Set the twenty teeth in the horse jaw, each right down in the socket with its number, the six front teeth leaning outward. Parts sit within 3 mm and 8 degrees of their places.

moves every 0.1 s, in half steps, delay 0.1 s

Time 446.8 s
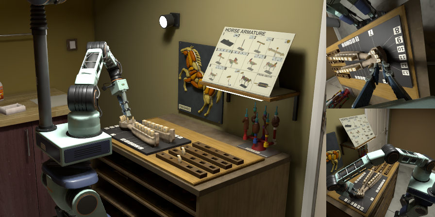C516 R453665809530588463446548569016e423572753

hold
hold
hold
R496492504
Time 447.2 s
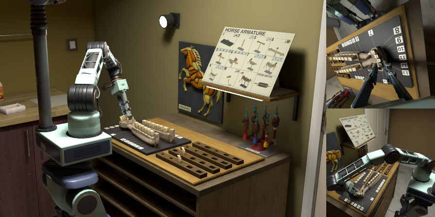C516 R453665809530588463446548569022e423572753

R493484510
R491470509
R496462500
R512466470
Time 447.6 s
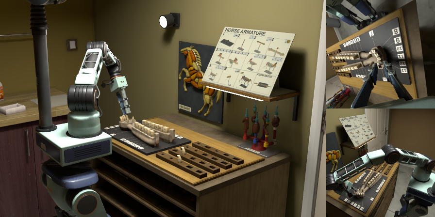C516 R451661810530588463446548569022e423572753

R532478440
R544486419
R551492411
R553496408
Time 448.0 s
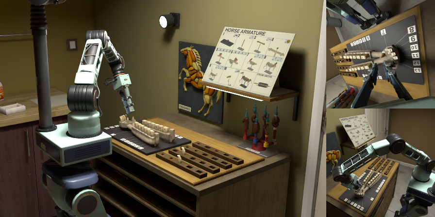C516 R458656796530588463446548569022e424558745

R553498406
R553498406
R553498406499500502500
R553500406
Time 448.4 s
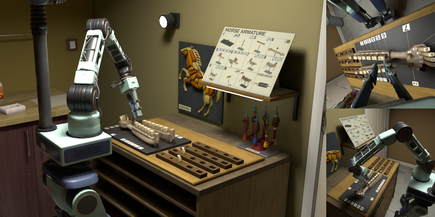C516 R470656776530588463446548569022e428545734

R553500408
R552498410500500500500
R553498406
R553498408500502500500
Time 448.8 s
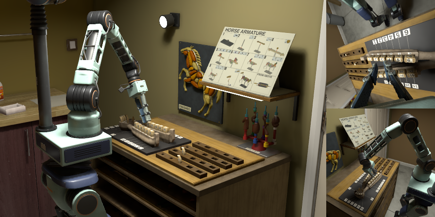C516 R481656755530588464445547569022e432536723

R552500410
R553500408500500500500
R553498406
R553498406
